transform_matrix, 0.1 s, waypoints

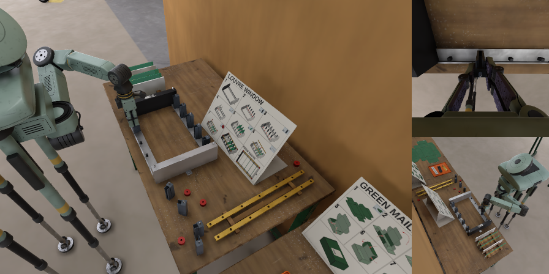R 490 64 85, 0 0 -100, 0 -100 0, 21. Base. Camera 390 -849 871, 32 61 -72, 88 -47 0
matrix: 1.000 -0.002 -0.001 0.490 -0.002 -1.000 -0.001 0.064 -0.001 0.001 -1.000 0.085; gripper: 0.021
base: 0.000 0.000 0.000

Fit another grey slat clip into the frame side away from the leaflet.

matrix: 1.000 0.007 0.002 0.490 0.007 -1.000 0.000 0.064 0.002 0.000 -1.000 0.079; gripper: 0.001
base: 0.000 0.000 -0.001
